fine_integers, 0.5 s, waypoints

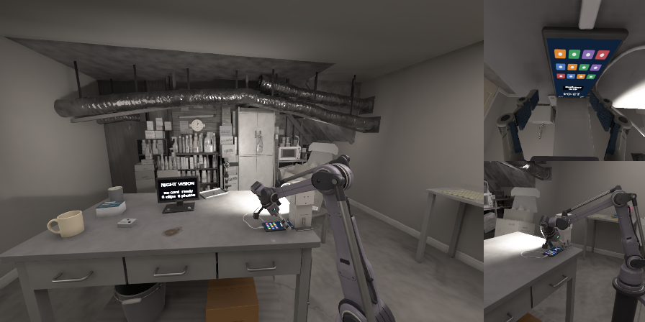R 309 -318 26, -42 -42 -81, 71 -71 0, 90. Camera 54 404 465, 57 -80 -17, -82 -58 0
30919,-31779,2624,25655,10686,-8440,8986

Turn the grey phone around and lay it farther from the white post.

32444,-32504,2103,25686,10698,-8415,8985
